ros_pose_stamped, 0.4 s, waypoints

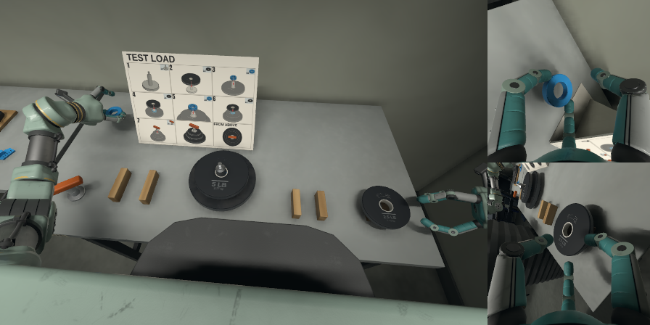R 350 -450 93, 17 82 -54, -11 -53 -84, 56, tips 0 -36 147, 31 18 147, -32 18 147. L 653 526 87, 80 -6 -60, 60 -6 80, 67, tips 0 47 147, 35 -19 148, -34 -18 148. Base. Head 5 56. Camera 96 5 625, 55 5 -83, 8 -100 0
right_pose: {position: {x: 0.3498, y: -0.4495, z: 0.0927}, orientation: {x: -0.873, y: 0.090, z: -0.047, w: 0.476}}
right_gripper: {position: 0.0560}
right_thumb: {thumb_x: 0.0000, thumb_y: -0.0357, thumb_z: 0.1466}
right_index: {index_x: 0.0311, index_y: 0.0180, index_z: 0.1468}
right_middle: {middle_x: -0.0316, middle_y: 0.0181, middle_z: 0.1467}
left_pose: {position: {x: 0.6534, y: 0.5264, z: 0.0871}, orientation: {x: 0.660, y: 0.603, z: 0.306, w: 0.327}}
left_gripper: {position: 0.0673}
left_thumb: {thumb_x: 0.0000, thumb_y: 0.0469, thumb_z: 0.1469}
left_index: {index_x: 0.0346, index_y: -0.0189, index_z: 0.1476}
left_middle: {middle_x: -0.0339, middle_y: -0.0185, middle_z: 0.1481}
base: {forward: 0.0000, left: 0.0000, turn_left: 0.000}
head: {pan: 0.080, tilt: 0.978}

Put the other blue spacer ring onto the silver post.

right_pose: {position: {x: 0.3498, y: -0.4494, z: 0.0928}, orientation: {x: -0.873, y: 0.091, z: -0.047, w: 0.476}}
right_gripper: {position: 0.0559}
right_thumb: {thumb_x: 0.0000, thumb_y: -0.0356, thumb_z: 0.1467}
right_index: {index_x: 0.0309, index_y: 0.0180, index_z: 0.1468}
right_middle: {middle_x: -0.0313, middle_y: 0.0179, middle_z: 0.1466}
left_pose: {position: {x: 0.5567, y: 0.5138, z: 0.1674}, orientation: {x: 0.724, y: 0.526, z: 0.268, w: 0.358}}
left_gripper: {position: 0.0525}
left_thumb: {thumb_x: 0.0000, thumb_y: 0.0470, thumb_z: 0.1469}
left_index: {index_x: 0.0309, index_y: -0.0189, index_z: 0.1477}
left_middle: {middle_x: -0.0291, middle_y: -0.0175, middle_z: 0.1477}
head: {pan: 0.081, tilt: 0.976}
